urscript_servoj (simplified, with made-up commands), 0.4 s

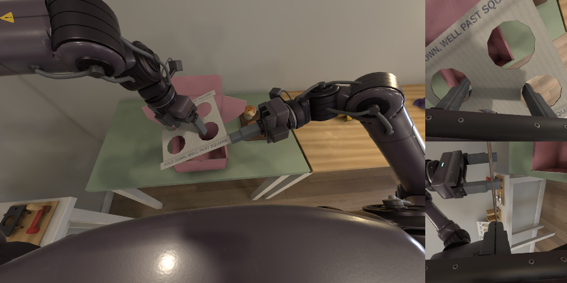R joints 14 62 3 136 -66 40 153, 318 -84 349, -13 93 -35, 3 -35 -94, 0. L joints 127 40 -106 123 -59 26 149, 397 34 305, 5 -34 -94, -54 -80 27, 86. Torso joints 798. Base. Head -6 57. Camera 124 -8 645, 53 -5 -84, -10 -100 0
right: servoj([0.2453, 1.0783, 0.0538, 2.3751, -1.1532, 0.6989, 2.6629])
right: rq_move(254)
left: servoj([2.2144, 0.6981, -1.8491, 2.1486, -1.0324, 0.4585, 2.6082])
left: rq_move(56)
set_torso([0.798])
set_base([0.000, 0.000, 0.0000])
set_head([-0.0979, 1.0003])

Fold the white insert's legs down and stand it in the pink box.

right: servoj([0.2403, 1.0788, 0.0581, 2.3769, -1.1525, 0.6981, 2.6590])
right: rq_move(255)
left: servoj([2.2130, 0.6972, -1.8492, 2.1465, -1.0334, 0.4610, 2.6069])
left: rq_move(171)
set_base([0.000, 0.000, 0.0001])
